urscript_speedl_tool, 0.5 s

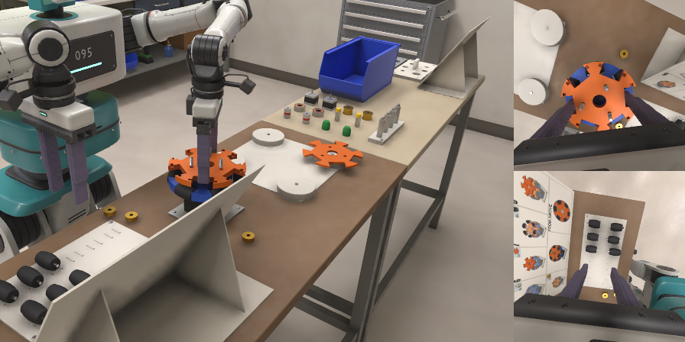R -306 468 749, 0 100 0, -84 0 55, 55. L -80 529 984, 0 100 0, -5 0 -100, 115. Base. Camera 1520, 3 48 88, 100 -6 0

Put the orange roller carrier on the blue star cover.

speedl(in_tool([0.000, 0.000, 0.000, 0.00, 0.00, 0.00]), a=5) # right
rq_move(146) # right
speedl(in_tool([0.000, 0.000, 0.004, 0.00, 0.01, 0.01]), a=5) # left
rq_move(0) # left
set_base([0.000, 0.000, 0.000])
